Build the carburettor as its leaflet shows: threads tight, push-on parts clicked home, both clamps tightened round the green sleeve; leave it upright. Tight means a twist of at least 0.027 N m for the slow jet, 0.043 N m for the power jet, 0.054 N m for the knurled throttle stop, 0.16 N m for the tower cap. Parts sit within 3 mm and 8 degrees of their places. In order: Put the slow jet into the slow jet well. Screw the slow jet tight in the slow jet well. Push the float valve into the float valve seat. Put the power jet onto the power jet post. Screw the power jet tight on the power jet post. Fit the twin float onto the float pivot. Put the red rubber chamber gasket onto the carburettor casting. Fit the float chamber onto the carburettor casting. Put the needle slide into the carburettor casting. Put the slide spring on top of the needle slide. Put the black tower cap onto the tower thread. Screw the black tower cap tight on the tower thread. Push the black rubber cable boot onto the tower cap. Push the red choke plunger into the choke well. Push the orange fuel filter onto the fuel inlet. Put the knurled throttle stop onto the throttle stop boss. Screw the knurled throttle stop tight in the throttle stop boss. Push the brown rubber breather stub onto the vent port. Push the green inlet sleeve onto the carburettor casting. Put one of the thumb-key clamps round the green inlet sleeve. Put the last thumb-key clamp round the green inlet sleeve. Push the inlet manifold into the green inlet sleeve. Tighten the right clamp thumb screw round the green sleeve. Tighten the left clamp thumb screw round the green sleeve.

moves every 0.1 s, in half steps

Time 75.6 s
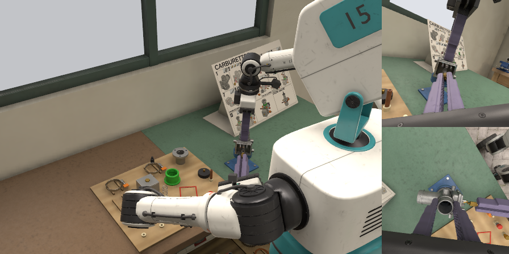C534 R546698532500600500485500401035e617612514 L543705512514500599590458487007e471672418

hold
hold
hold
L500502503
L500504503
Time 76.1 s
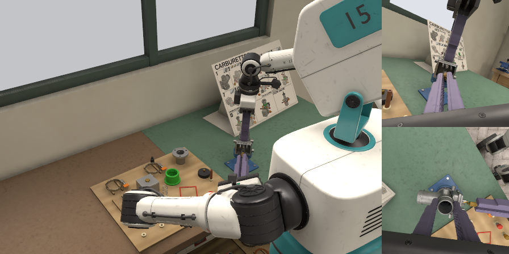C534 R546698532500600500485500401035e617612514 L543705512514500599590458487007e471673418

L501502504
L501502507
L501500510
L501500510
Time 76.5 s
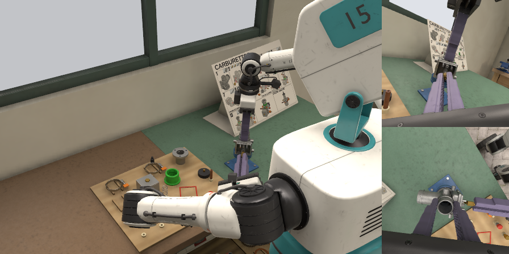C534 R546698532500600500485500401035e617612514 L544705513515500599590458487007e472673419

L501500510
L501500507
L501500507
L503500509
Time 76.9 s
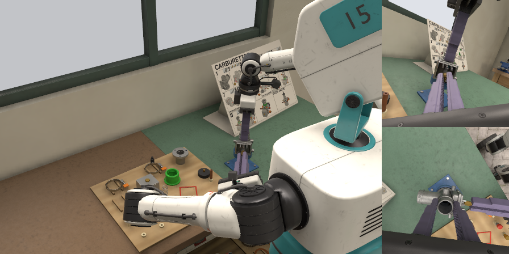C534 R546698532500600500485500401035e617612514 L544705515515500599590458487007e473673420

L500500500
hold
hold
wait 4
L500500503501500504500
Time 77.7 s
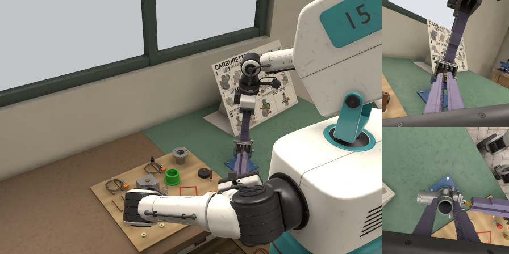C534 R546698532500600500485500401035e617612514 L544705515515500599590458487007e473673420

L500500503505500523500
L500500503508500548500
L500500503511500572500
L500500503514500589500e508468534
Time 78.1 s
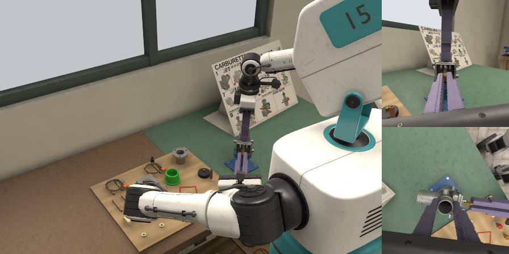C534 R546698532500600500485500401035e617612514 L544705515515499599598491485007e473670423

L500500503515500599500
L500500503515498602500e505482520
L500500503514498601500e503496506
L500500503515500599500e500496503
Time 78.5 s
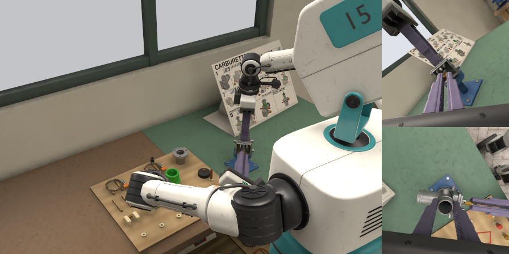C534 R546698532500600500485500401035e617612514 L544705515514499599578562489007e474666427

L500500503515500599500e501500501
L500500503514500601500e500504497
L500500503514500601500
L500500503515500596500
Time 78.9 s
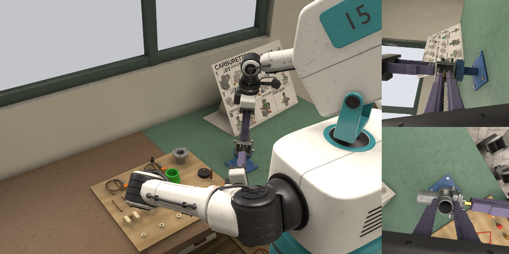C534 R546698532500600500485500401035e617613514 L544705515515500599513599499007e474665428

L500500503513500582500
L500502503509498561510
L500502503506498533508
L500502503501500510500
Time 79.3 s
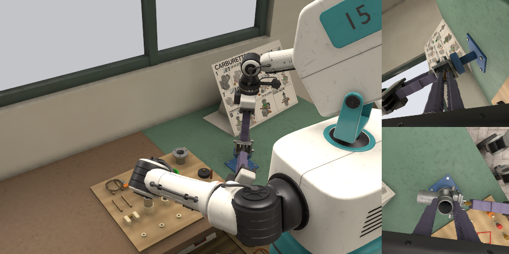C534 R546698532500600500485500401035e617612514 L544705515514499599468595506007e476661433

hold
hold
hold
L500500500499500496500
